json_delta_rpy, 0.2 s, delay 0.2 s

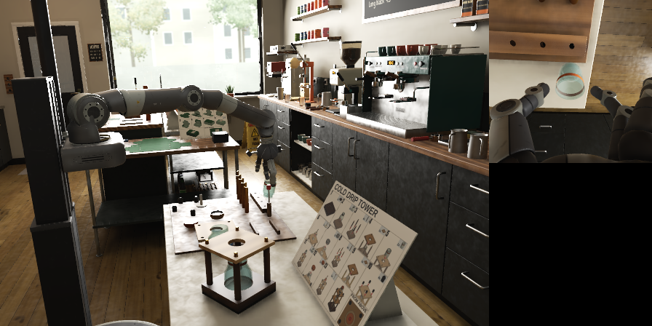R 811 209 874, 6 1 -100, 12 99 2, 78, tips 0 -52 176, 30 125 157, 0 49 178, -30 122 159. Base. Camera 119 -1527 1427, 30 92 -25, 95 -32 -4

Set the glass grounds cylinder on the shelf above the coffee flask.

{"arm": {"position": {"x": -0.5, "y": -0.1, "z": -2.4}, "grip": 0.42, "thumb": {"thumb_x": 0.0, "thumb_y": 2.4, "thumb_z": 0.0}, "middle": {"middle_x": 0.0, "middle_y": -2.7, "middle_z": 0.0}}}
